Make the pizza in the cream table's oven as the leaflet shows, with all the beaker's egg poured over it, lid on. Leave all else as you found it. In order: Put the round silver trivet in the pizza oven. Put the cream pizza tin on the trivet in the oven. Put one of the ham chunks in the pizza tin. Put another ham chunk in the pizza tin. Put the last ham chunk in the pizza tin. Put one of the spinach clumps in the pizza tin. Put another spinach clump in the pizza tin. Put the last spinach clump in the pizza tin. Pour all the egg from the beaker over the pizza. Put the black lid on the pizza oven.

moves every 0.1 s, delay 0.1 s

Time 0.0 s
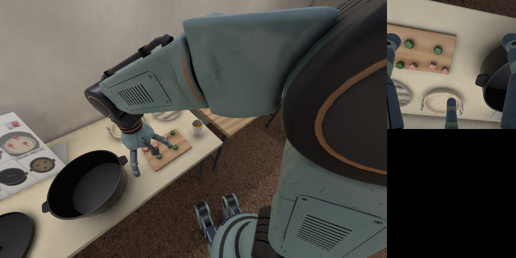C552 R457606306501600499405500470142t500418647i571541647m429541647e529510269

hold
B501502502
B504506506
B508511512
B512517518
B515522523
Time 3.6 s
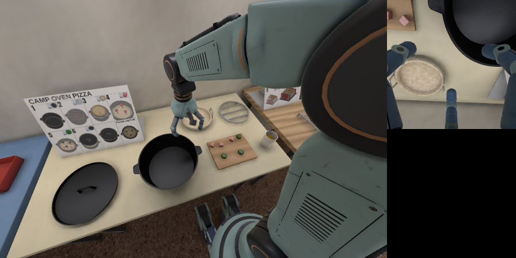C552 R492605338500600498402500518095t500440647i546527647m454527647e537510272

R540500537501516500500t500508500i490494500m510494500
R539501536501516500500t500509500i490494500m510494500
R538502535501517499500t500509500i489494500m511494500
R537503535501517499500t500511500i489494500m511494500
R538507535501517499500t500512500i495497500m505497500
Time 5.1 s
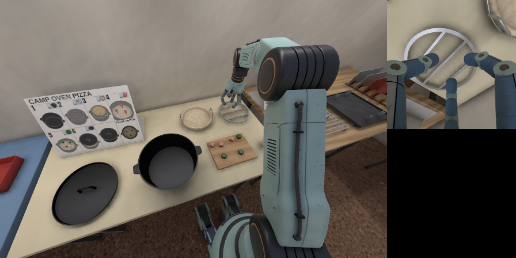C552 R554626396500600499452501588042t500471646i525515647m475514647e548534312

R532522530501514500500
R519514518501509500500
R506505506
hold
hold
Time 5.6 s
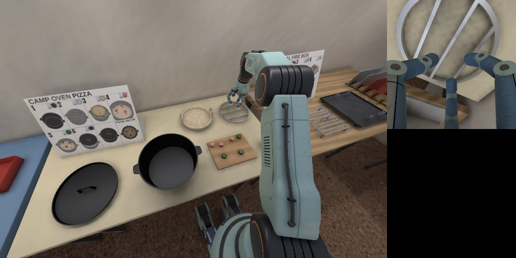C552 R565634406500600500468500595042t500471646i525515647m475515647e555548323

R501514500t500505500i495497500m505497500
R501528499
R501531498t500505500i495497500m505497500
R501527498500501500500t500505500i495497500m505497500
R500524499t500504500i495497500m505497500
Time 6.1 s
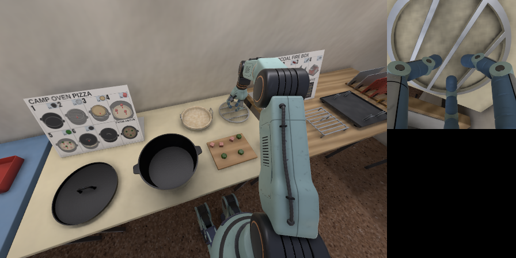C552 R565644405500600500468500595031t500476646i520512647m480512647e555551324

R500519500t500505500i495497500m505497500
R500510500t500505500i495497499m505497499
Rt500505500i495497499m505497499
Rt500505500i496498500m505497500
Rt500504500i496498500
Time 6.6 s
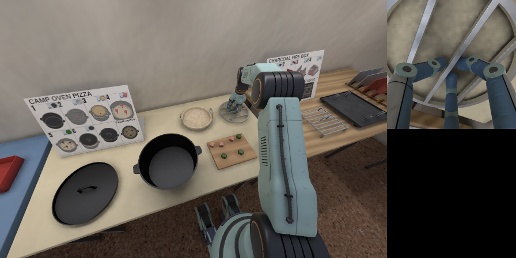C552 R565651405500600500468500595015t500484646i513508646m487508646e555554326

Rt500504500i496498500m504498500
Rt500499500i500499500m505497500
Ri501500500m505497500
Rm505496500
Rm506496500
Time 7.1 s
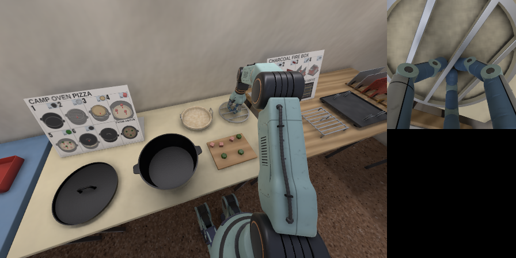C552 R565650405500600500468500595011t500484647i511507647m491506647e555554326

Rt500513494i485491491m514491490
Rt500525486i472484479m527484476
Rt500533478i466480467m532479464
Rt500531479i468481469m531480466
Rm532480466
hold
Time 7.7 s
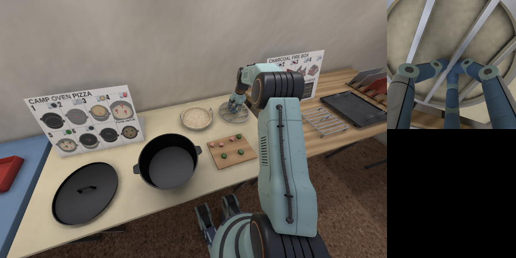C552 R565651405500600500468500595001t500487646i506504644m497504645e555554326

hold
R496482496
R490464491
R481458481
R475465473
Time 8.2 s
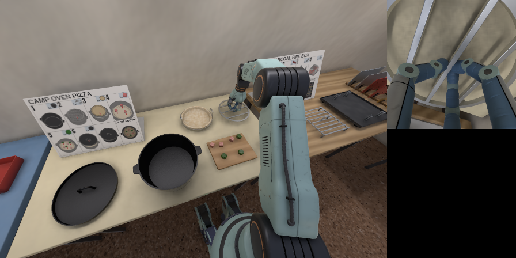C552 R563643403500600500468500595001t500487646i506504644m497504645e554548322

R471467469
R470468468
R470468468
R470468469
R469469469
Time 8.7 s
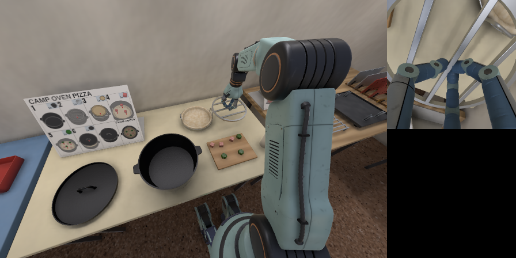C552 R548625387500600500468500595001t500487646i506504644m497504645e546529306

R469470468
R468473467
R467476466
R466480465
R464484463
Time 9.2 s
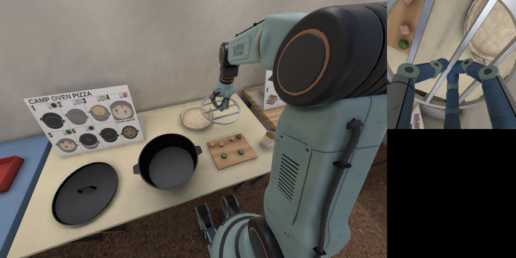C552 R531610369501600500468500595001t500487646i506504644m497504645e541516288

R464489462
R463493462
R463496462
R463499462
R463500462
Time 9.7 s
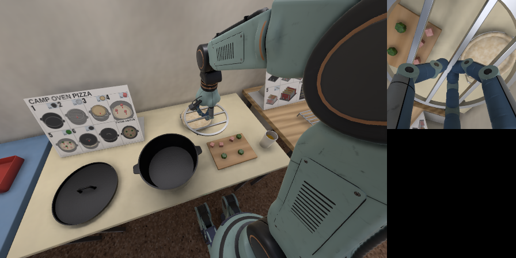C552 R511605348501600500468500595001t500487646i506504644m497504645e540510273

R463499463499499501500
R462499462
R462500462
R462500461
R464500463
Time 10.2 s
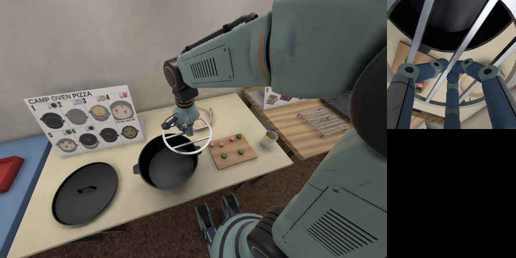C552 R492605329501600500468500595001t500487646i506504644m497504645e541507265

R468500467
R473500473
R479499480
R486499486
R493500493
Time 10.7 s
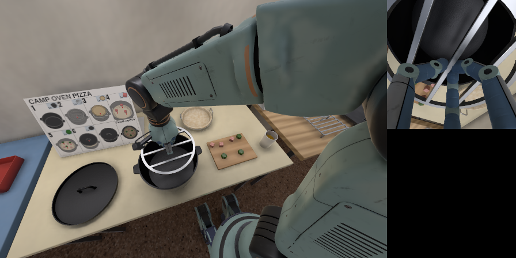C552 R474605311501600500468500595001t500487646i506504644m497504645e539507265

R498500498
hold
hold
R501519500499501500500
R501540500
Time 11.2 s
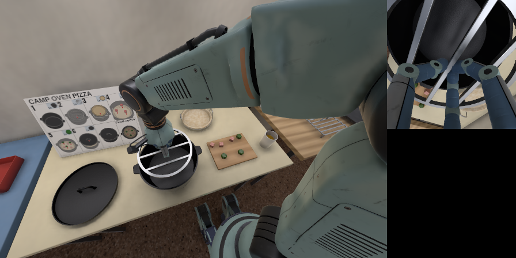C552 R473605309501600500468501595001t500487646i506504644m497504645e539507265

R500547500499501500500
R501546500499501500500
R502545499499501499500
R502544499499501499500
R500534500
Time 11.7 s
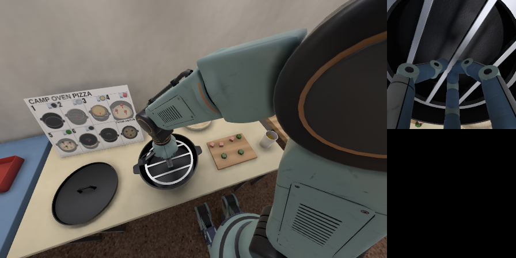C552 R473629309502600497470503595001t500487646i506504644m497504645e528512273

R500523500
R501510499
hold
R500499500
hold
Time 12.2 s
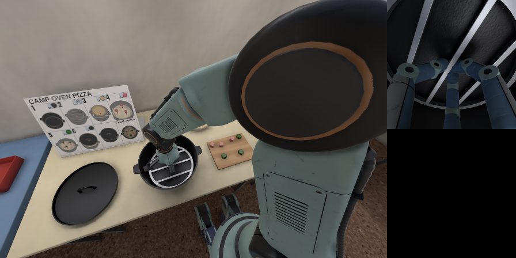C552 R474640308502600497470504595001t500487646i506504644m497504645e523515277

R500500500500501500500t500523486i475485479m525483476
Rt500508496i491494494m510494493
R500499500t500499500i501500500m499500500
Rt500497500i502501500m498501500
Rt500496500i504502500m496502500
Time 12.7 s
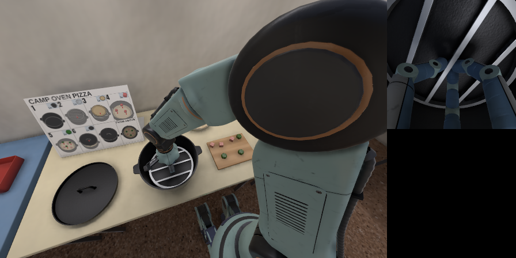C552 R474640308502600497471503596005t500484646i508505645m495505646e523515277

Rt500485499i513507501m483509500
Rt500484500i514508502m482509501
Rt500492501m485507501
Rt500500501i506503501
Rt500503500
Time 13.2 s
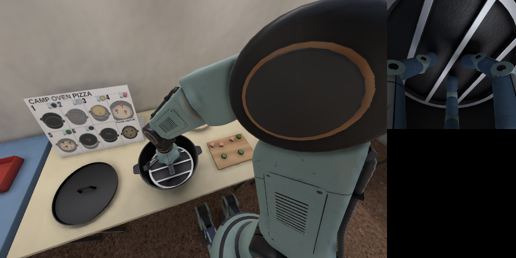C552 R474640308502600497471503596038t500469646i521512646m479513647e523515277

Rm499500500
R500497500i501501500
R500491500
R500473501
R502455503
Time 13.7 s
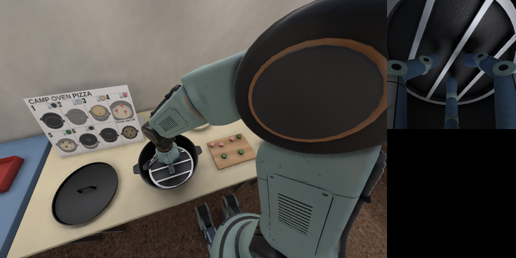C552 R474638308502600497471503596039t500472646i524514646m476514647e524514276

R506450511501500500500
R511456521
R517471535
R521485544500500500500
R523494548
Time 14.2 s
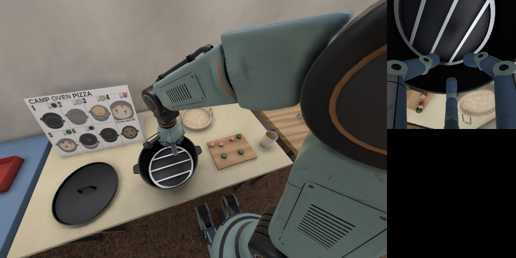C552 R479616320501600498471503596040t500472646i524514646m476514647e534509270

R524498549501501500500
R524503550
R524506549502500500500
R524509549
R523512547
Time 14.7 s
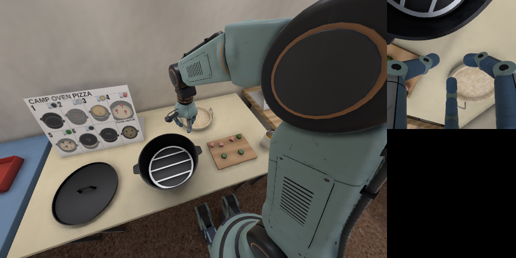C552 R492616347500600498472502596040t500472646i524514646m476514647e533513280

R523516547
R522519545
R522522545502501500500
R520522541
R512515525
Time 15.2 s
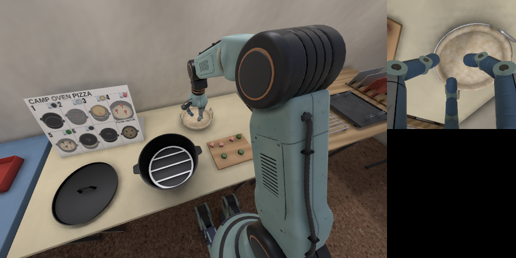C552 R505626372500600499472501596040t500472646i524514646m476514647e531524297

hold
R500500500
hold
R500503500
R500513500500499500500
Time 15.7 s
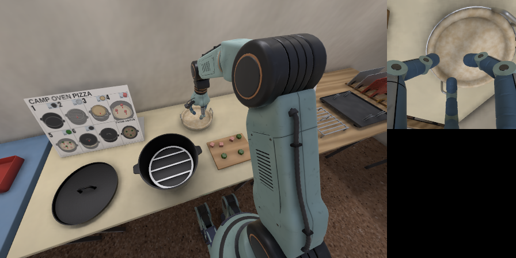C552 R507628376500600500472500596040t500472646i524514646m476514647e531527302

R500524499
R500527500
R500525500
R500522499500499500500
R500516500
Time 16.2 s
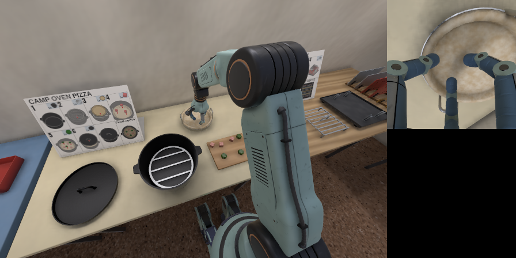C552 R507641376500600500471500596040t500472646i524514646m476514647e530531306

R500509500
hold
hold
hold
Rt500513502i515508501m486508501
Rt500516499i520511503m480511503
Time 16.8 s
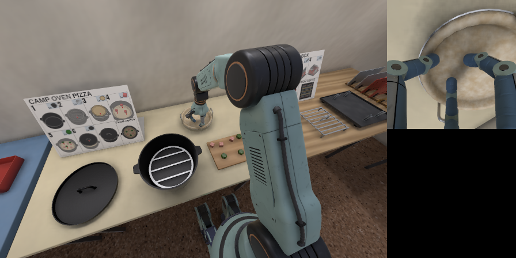C552 R507644376500600500471500596040t500472646i524514646m476514647e530533307

Rt500519497i520511502m480511502
Rt500519494i520512500m479512500
Ri521512498m479512498
Ri520512496m479512496
Ri520512494m480512494
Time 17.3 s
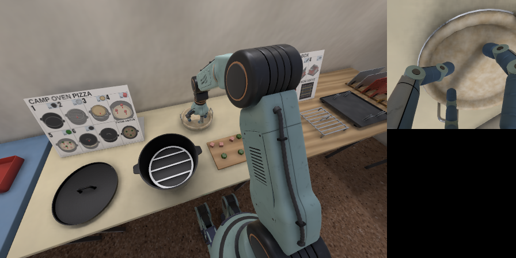C552 R507644376500600500471500596066t500498643i552530649m447530649e530533307

Ri520511492m480512492
Ri520511490m480511490
Ri517509491m482510489
Ri512507493m486508491
Ri509505495m490506493
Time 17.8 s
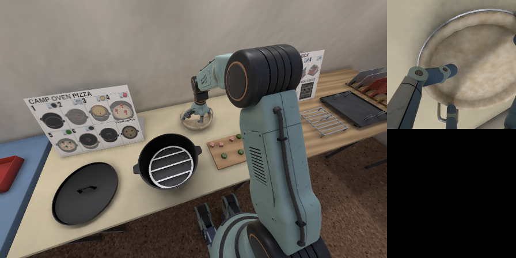C552 R507644376500600500471500596107t500501642i579546639m420546640e530533307

Ri507505495m493504495
Ri507504495m493504495
Ri507504494m493504494
Ri508503493m491504491
Ri509503492m489503489
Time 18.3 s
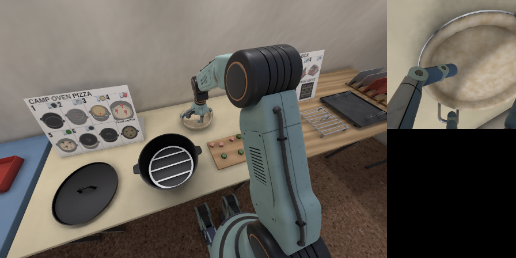C552 R507644376500600500471500596125t500501642i590553633m409554633e530533307

Ri510501493m488502490
R500496500i510500493m489500492
R499480497i512499491m488499491
R497463493
R494453484
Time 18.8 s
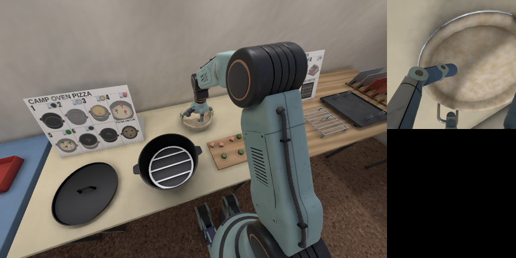C552 R507639375500600499471501596125t500501642i591551634m406552632e530531306

R491452475
R489455469500499500500i505507494m498506495
R488457467i503510494m500510495
R487462463i502512493m501512495
R485469457500499500500m499509494
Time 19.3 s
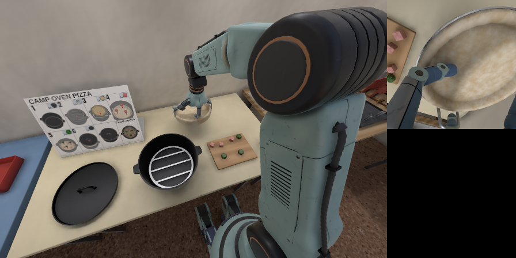C552 R501615360500600500470500595131t500501642i595558629m407557630e533518289

R483477453t500501499i500502498m497503495
R482484450500499501500i503495500m495494499
R482491449500499501500
R481496448
R481499448500499501500
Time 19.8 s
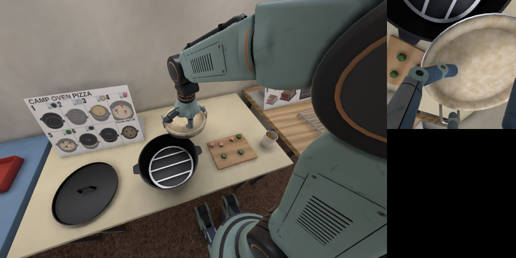C552 R492606334500600500468500595126t500502641i590555633m409555632e538509270

R481499448
R481499447499499501500
R481499449
R483500455500499500500
R486499463
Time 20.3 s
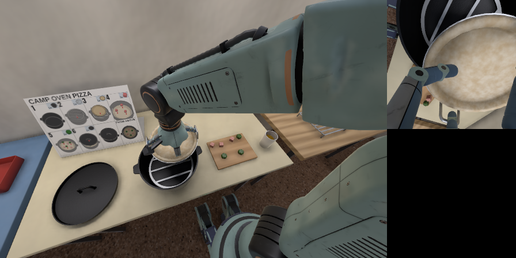C552 R482606306500600500467500594126t500502641i590554634m409554633e545506260

R489499472
R493499482
R496499490
R499499497500499501500
hold
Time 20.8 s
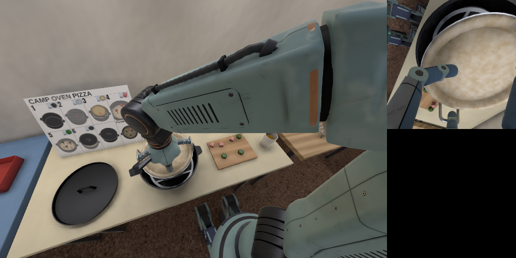C552 R478606294501600500466500594126t500502641i590554634m409554633e547505259

R500499501500500501500
hold
hold
R500515499
R500532499
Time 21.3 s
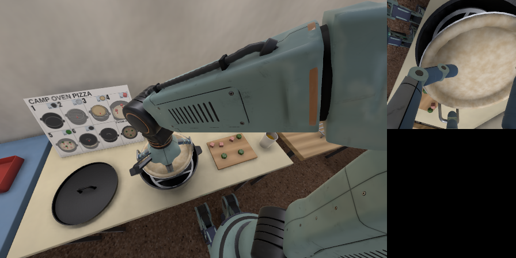C552 R478607295499600499466501594126t500502641i590554634m409554633e547505259

R500538500
R500535499
R500528499
R500520500
R501514500502500501500
